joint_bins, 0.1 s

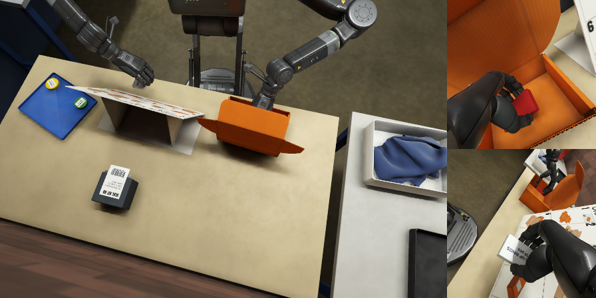R joints 73 85 -81 131 105 -53 -39, 300 -239 943, 0 1 -100, 24 97 1, 43, tips 14 18 124, 21 76 125, 4 76 125, -12 76 122, -28 72 109. L joints 70 64 -86 121 53 -48 54, 427 185 885, -7 -19 -98, -96 29 2, 43, tips 16 -19 124, 21 -77 126, 4 -77 126, -13 -73 121, -28 -72 109. Torso joints 304. Base. Camera 873 129 1818, -32 -4 -95, -6 100 -2

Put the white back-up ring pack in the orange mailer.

128 128 128 128 128 128 128 74 128 128 128 128 128 128 128 128 128 128 128 128 128 128 128 128 124 126 127 114 115 131 75 128 128 128 128 128 128 128 128 128 128 128 128 128 128 128 128 128 128 128
